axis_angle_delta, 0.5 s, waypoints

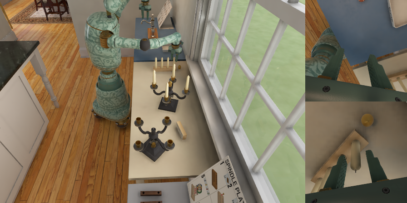R 654 -203 111, 0 0 -100, 82 -58 0, 36. L 409 216 337, 0 0 -100, 82 -58 0, 44. Base. Camera 373 -1745 1023, 4 74 -68, 100 -5 0

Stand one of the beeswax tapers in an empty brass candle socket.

right position: 0.0 0.0 -2.3; rotation: 0.26 -0.95 -0.19 0.1
base: 0.0 0.0 0.0
